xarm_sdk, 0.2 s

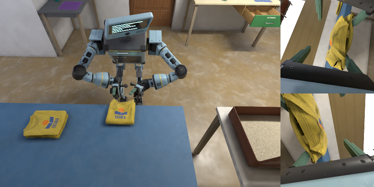R 578 -59 29, 99 4 10, -10 -1 100, 104. L 571 62 30, 85 -52 11, 9 -5 -99, 104. Base. Camera 1348 152 1000, -65 -2 -76, -3 100 0
right.set_servo_cartesian([577.6, -59.4, 28.7, 84.4, -0.2, 92.3])
right.set_gripper_position(802)
left.set_servo_cartesian([571.3, 62.0, 30.0, -83.8, 0.2, -121.5])
left.set_gripper_position(805)
base.move(0.0, 0.0, 0.0)

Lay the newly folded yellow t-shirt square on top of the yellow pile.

right.set_servo_cartesian([577.5, -59.4, 27.8, 84.9, -0.2, 92.3])
right.set_gripper_position(493)
left.set_servo_cartesian([571.3, 62.0, 29.9, -84.3, -0.1, -121.5])
left.set_gripper_position(496)
